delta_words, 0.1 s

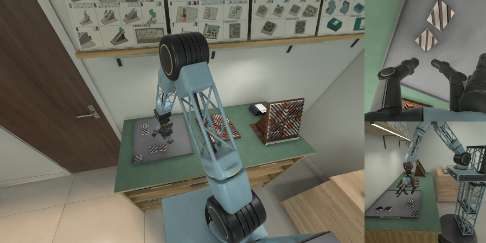R -119 836 592, 0 100 0, -64 0 77, 30, tips 0 -28 176, 30 125 157, 0 25 178, -30 124 157. Base. Head -14 47. Camera 920, 0 73 68, 100 0 0

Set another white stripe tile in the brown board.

R left 28 down 7 near 14 cw 1t500500500i500500500m500500500r500500500
